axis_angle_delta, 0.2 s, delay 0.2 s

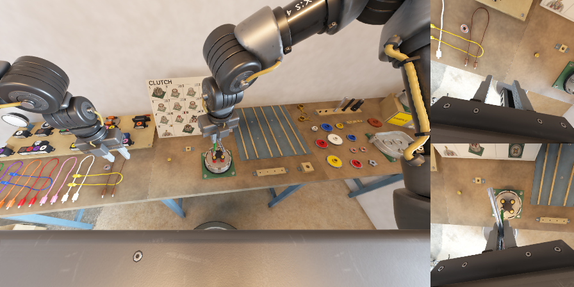R 429 -3 242, 13 6 -99, 38 -93 -1, 8. L 385 345 194, 0 0 -100, 22 -98 0, 43. Base. Head 0 54. Camera 123 0 640, 58 0 -81, 0 -100 0

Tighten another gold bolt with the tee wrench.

right position: -2.1 -0.5 0.0; rotation: 0.34 -0.94 0.05 3.5; gripper: 0.0
left position: 0.0 0.0 0.0
base: 0.0 0.0 0.0
